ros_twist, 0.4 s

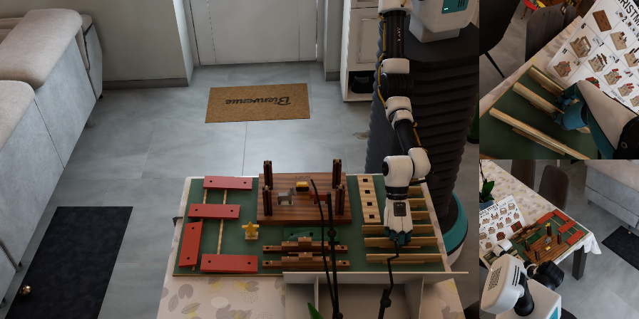R 607 -367 45, 0 0 -100, 97 -25 0, 2, tips 15 38 124, 24 55 125, 7 55 126, -10 40 61, -21 40 55. Base. Camera 1486 -908 1254, -75 8 -66, 18 98 -9

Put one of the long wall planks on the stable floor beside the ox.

twist: {linear: {x: 0.001, y: -0.001, z: 0.041}, angular: {x: 0.00, y: 0.00, z: 0.00}}
gripper: {position: 0.000}
thumb: {thumb_x: 0.000, thumb_y: 0.000, thumb_z: 0.000}
index: {index_x: 0.000, index_y: 0.000, index_z: 0.000}
middle: {middle_x: 0.000, middle_y: 0.000, middle_z: 0.000}
ring: {ring_x: 0.000, ring_y: 0.001, ring_z: -0.010}
little: {little_x: -0.002, little_y: 0.001, little_z: -0.006}
cmd_vel: {linear: {x: 0.000, y: 0.000}, angular: {z: 0.000}}
